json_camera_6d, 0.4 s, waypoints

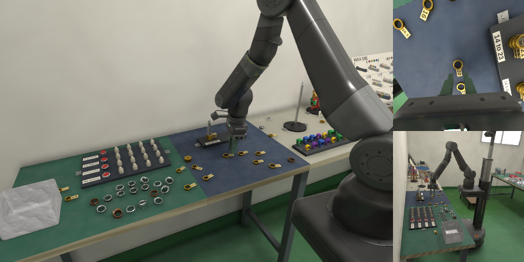R 147 73 972, -5 89 46, -14 -46 88, 24. Base. Camera 1358, -3 -88 -47
{"arm": {"position": [0.147, 0.073, 0.972], "rotation": [-0.988, 0.020, -0.151, -0.143, -0.460, 0.876], "gripper": 0.024}, "base": [0.000, 0.000, 0.000]}

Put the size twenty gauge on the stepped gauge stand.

{"arm": {"position": [0.147, 0.091, 0.984], "rotation": [-0.977, 0.050, -0.206, -0.206, -0.451, 0.869], "gripper": 0.024}, "base": [0.000, 0.000, 0.000]}
